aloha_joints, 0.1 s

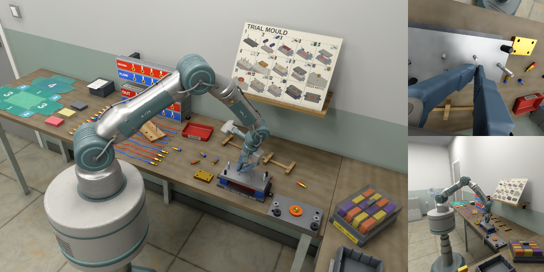R joints 30 53 89 15 46 -46, 556 -253 80, -2 23 -97, -7 97 23, 4. Torso joints 307. Camera -377 -811 1059, 62 51 -60, 65 -76 2
[0.529, 0.929, 1.549, 0.266, 0.810, -0.800, 0.04, 0.307]

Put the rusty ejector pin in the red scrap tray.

[0.527, 0.927, 1.556, 0.264, 0.800, -0.800, 0.00, 0.307]
